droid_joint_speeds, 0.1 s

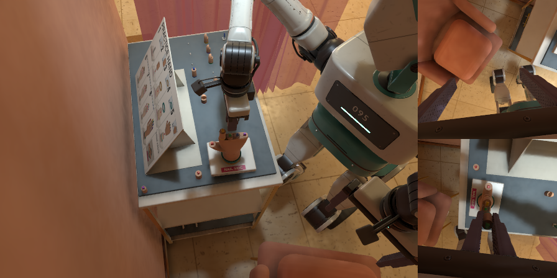R joints -33 144 55 98 -46 90 77, 412 -198 1007, -1 -1 -100, -48 -88 1, 17. L joints 152 34 -122 91 139 -99 47, 396 194 1076, 0 0 -100, 0 -100 0, 128. Torso joints 216. Base. Camera 709 115 1742, -26 -37 -89, -80 60 -1

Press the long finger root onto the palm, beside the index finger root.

[0.00, 0.01, -0.01, -0.01, 0.00, 0.00, -0.01, 0.94, -0.01, -0.01, 0.00, -0.02, 0.00, -0.01, -0.01, 0.00, -0.002, 0.000, 0.000, 0.00]
